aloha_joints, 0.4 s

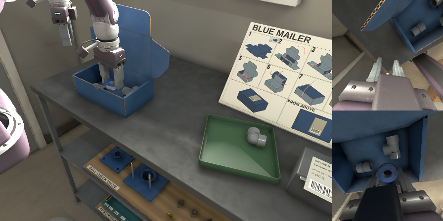R joints -22 48 10 88 0 34 21, 476 -20 89, -1 -1 -100, 3 -100 1, 53. L joints 3 39 2 99 -1 40 -50, 490 218 170, 0 1 -100, -73 -68 0, 34. Torso joints 795. Base. Camera 27 -558 505, 65 45 -62, 59 -80 4
[0.060, 0.675, 0.037, 1.733, -0.017, 0.698, -0.864, 0.36, -0.387, 0.834, 0.180, 1.540, -0.006, 0.598, 0.363, 0.56, 0.795, 0.000, 0.000, 0.000]

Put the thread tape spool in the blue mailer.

[0.060, 0.673, 0.037, 1.735, -0.015, 0.696, -0.866, 0.36, -0.399, 0.973, 0.218, 1.460, -0.009, 0.495, 0.377, 0.52, 0.795, 0.000, 0.000, 0.000]
